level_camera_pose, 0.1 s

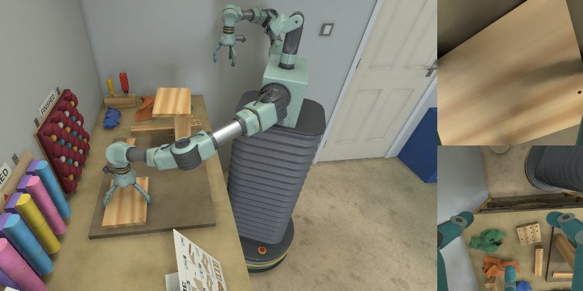R 75 526 1439, 0 100 0, -41 0 -91, 108, tips 0 -62 147, 53 31 147, -53 31 147. L -332 869 714, 0 100 0, -18 0 98, 142, tips 0 94 137, 89 -48 134, -85 -49 137. Base. Camera 900, 4 63 78, 100 -6 0
R519632610500600500459500409108t500500500i500500500m500500500 L417717428500600500482500598142t500500500i500500500m500500500 B500500500

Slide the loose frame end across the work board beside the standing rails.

R519631610500600500459500409108 L429718431500600500475500597142t500493503i475507511m518508509
